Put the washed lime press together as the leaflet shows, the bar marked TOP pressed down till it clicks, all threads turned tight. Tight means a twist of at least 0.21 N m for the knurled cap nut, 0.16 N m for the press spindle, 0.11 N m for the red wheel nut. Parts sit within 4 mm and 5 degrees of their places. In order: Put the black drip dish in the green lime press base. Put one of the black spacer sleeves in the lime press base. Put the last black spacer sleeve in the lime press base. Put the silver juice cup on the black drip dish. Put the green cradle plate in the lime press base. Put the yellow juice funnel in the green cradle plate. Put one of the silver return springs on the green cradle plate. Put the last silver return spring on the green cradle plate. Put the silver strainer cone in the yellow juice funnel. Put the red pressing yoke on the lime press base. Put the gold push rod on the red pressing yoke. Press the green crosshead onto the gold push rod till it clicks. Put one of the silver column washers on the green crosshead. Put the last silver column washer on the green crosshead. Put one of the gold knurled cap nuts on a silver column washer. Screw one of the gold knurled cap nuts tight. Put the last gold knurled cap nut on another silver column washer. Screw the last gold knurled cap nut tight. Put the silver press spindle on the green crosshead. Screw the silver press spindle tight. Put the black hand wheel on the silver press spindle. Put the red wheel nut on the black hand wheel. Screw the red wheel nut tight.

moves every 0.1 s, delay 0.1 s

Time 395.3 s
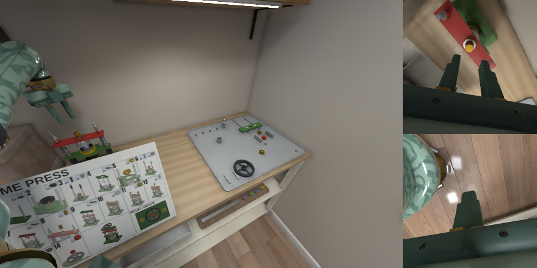C538 R576739227511598517591483537000e567618191 L363573365500600500539500592030e384541300 E520538

B513490497
B515488496
B518486495
B521484494
B524482493
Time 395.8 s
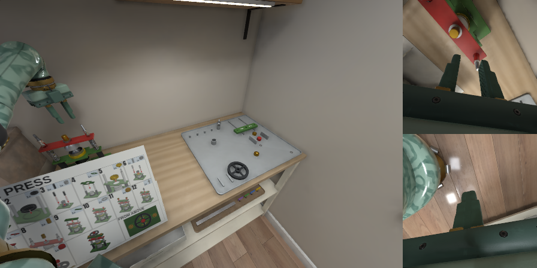C538 R576739227511598517591483537000e566618192 L363573365500600500539500592030e384541300 E520538

B526480492
B528479492
B530477492
B532475491
B534474491
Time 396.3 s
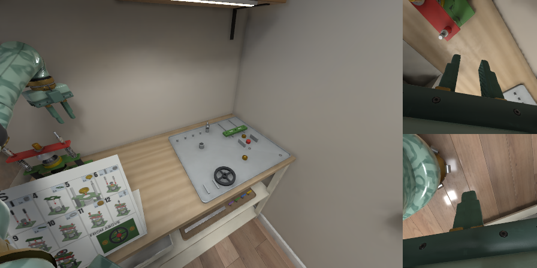C538 R576739227511598517591483537000e567618191 L363573365500600500539500592030e384541300 E520538

B535473490
B536472490
B537472489
B538471489
B538470489
